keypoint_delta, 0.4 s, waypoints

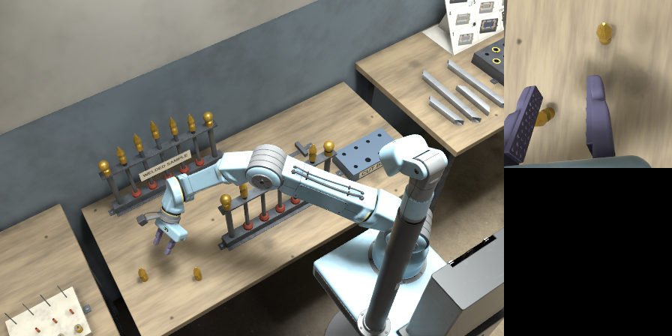R -370 1399 809, -44 76 -47, -73 0 69, 42. Base. Camera 1562, -4 79 61, 100 6 0

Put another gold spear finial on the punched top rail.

R476578454418488542468487584 B500500500
